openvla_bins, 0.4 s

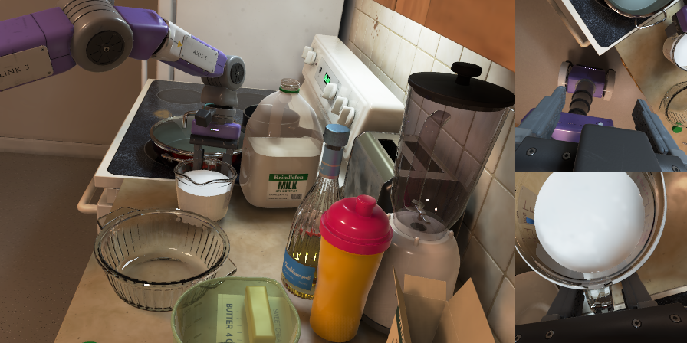R -98 19 1006, -13 98 14, -99 -13 3, 47. L -316 -259 910, -11 89 44, 74 37 -57, 94. Camera 1423, 11 -89 -44

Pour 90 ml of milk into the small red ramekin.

128 128 128 128 128 128 0 128 128 128 128 128 128 255
